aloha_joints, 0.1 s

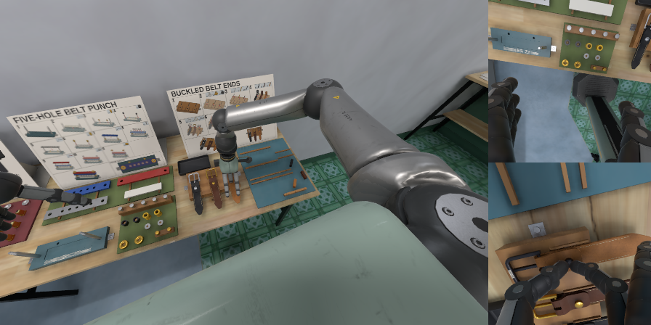R joints 84 25 -105 93 -72 -4 -11, 502 -113 55, -4 1 -100, -98 21 5, 1, tips 0 -11 144, 23 91 139, 0 8 145, -23 89 140. L joints 153 61 -135 127 -84 29 -123, 399 339 347, 0 0 -100, 0 -100 0, 126, tips 0 76 145, 23 -74 147, 0 -74 147, -23 -74 147. Torso joints 787. Base. Head -22 54. Camera 122 -26 703, 54 -22 -81, -37 -93 0
[2.666, 1.059, -2.360, 2.224, -1.468, 0.500, -2.153, 1.00, 0.000, 0.076, 0.145, 0.023, -0.074, 0.147, 0.000, -0.074, 0.147, -0.023, -0.074, 0.147, 1.459, 0.444, -1.841, 1.618, -1.259, -0.072, -0.186, 0.01, 0.000, -0.011, 0.144, 0.023, 0.091, 0.139, 0.000, 0.008, 0.145, -0.023, 0.089, 0.140, 0.787, 0.000, 0.000, 0.000, -0.384, 0.943]

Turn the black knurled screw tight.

[2.667, 1.059, -2.360, 2.224, -1.470, 0.501, -2.154, 1.00, 0.000, 0.076, 0.145, 0.023, -0.074, 0.147, 0.000, -0.074, 0.147, -0.023, -0.074, 0.147, 1.427, 0.470, -1.795, 1.633, -1.270, -0.105, 0.314, 0.00, 0.000, -0.010, 0.143, 0.023, 0.094, 0.136, 0.000, 0.007, 0.144, -0.023, 0.088, 0.140, 0.786, 0.000, 0.000, 0.000, -0.381, 0.944]
